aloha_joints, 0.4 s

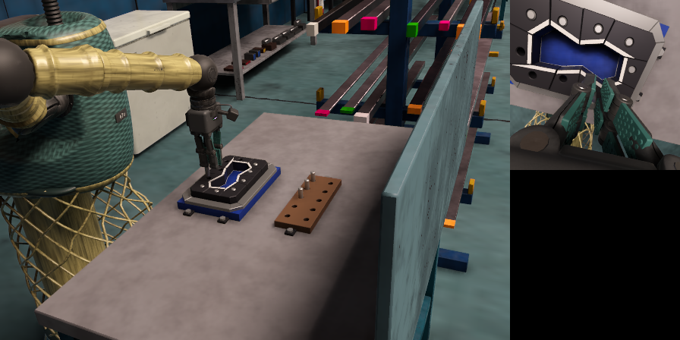R joints 126 48 58 131 -74 -73 83, 544 -157 108, 0 0 -100, -16 -99 0, 10. Torso joints 581. Base. Camera 1035 -1237 687, -29 84 -47, 95 29 -8
[2.205, 0.841, 1.014, 2.285, -1.294, -1.270, 1.442, 0.09, 0.581, 0.000, 0.000, 0.000]

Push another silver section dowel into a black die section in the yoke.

[2.193, 0.835, 1.000, 2.287, -1.313, -1.253, 1.449, 0.00, 0.581, 0.000, 0.000, 0.000]
